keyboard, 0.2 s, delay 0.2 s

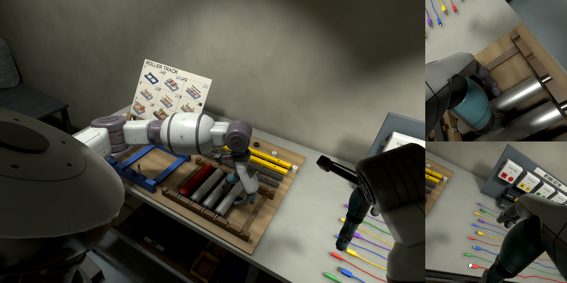R 342 475 376, 0 100 0, 72 0 70, 119, tips 21 -14 152, 30 130 154, 6 130 155. L 116 746 691, -34 92 21, -78 -40 49, 38, tips 21 -29 153, 30 -87 154, 6 -88 154. Base. Camera 795, 3 59 81, 100 -6 0

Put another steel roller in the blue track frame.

L> x7 thumb 0 3 0 index 0 3 0 middle 0 3 0
